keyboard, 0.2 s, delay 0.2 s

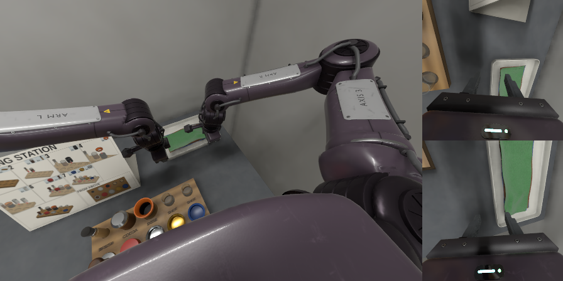R -18 525 391, -12 96 25, -39 -28 87, 54. L -210 524 306, -12 96 25, -40 -28 87, 54. Base. Camera 659, 0 81 58, 100 0 0

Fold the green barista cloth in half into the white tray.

R> a6 r16 s23 k4 e1 l2 z17 L> a7 r15 s20 k4 e1 l2 z17
